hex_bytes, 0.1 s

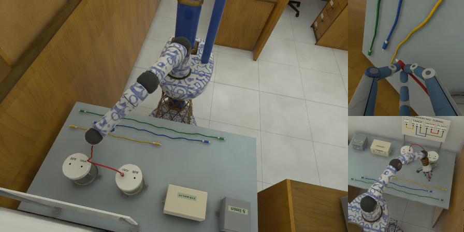R -364 1042 486, -30 87 40, -9 39 -92, 8, tips 0 -21 146, 8 -1 145, -8 -1 145. Base. Camera 1102, 6 85 52, 100 -7 0

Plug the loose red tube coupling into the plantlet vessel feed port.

8007FF7F6800800800E87800800800800800800800800800800800800
